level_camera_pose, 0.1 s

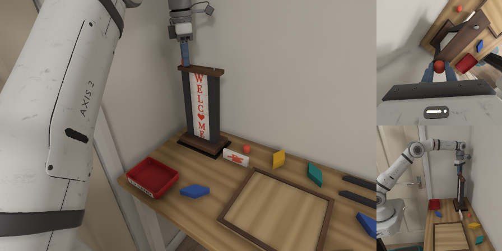R -26 200 716, 0 100 0, 13 0 -99, 27. Base. Camera 526, -5 54 84, 100 8 0
R493550429500600500513500401027 B500500500

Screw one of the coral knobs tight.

R493550429500600500506500400042
